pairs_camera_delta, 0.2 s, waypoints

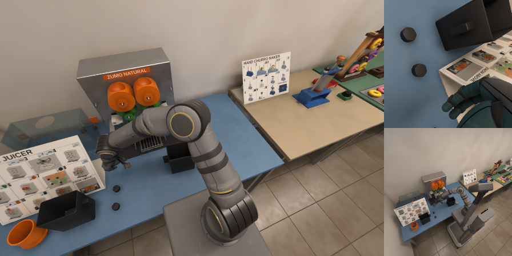R -325 158 682, 17 17 97, -83 56 5, 46, tips 13 10 105, 18 69 105, 3 69 105. Base. Camera 784, 0 -64 -77

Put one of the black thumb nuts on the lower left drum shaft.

position x=-30 y=+63 z=+13 rotation rx=-13.5 ry=+0.8 rz=+14.2 grip=-1 thumb thumb_x=+0 thumb_y=+0 thumb_z=+0 index index_x=+0 index_y=-1 index_z=+0 middle middle_x=+0 middle_y=-1 middle_z=+0 | base forward=+0 left=+1 turn_left=+0.0
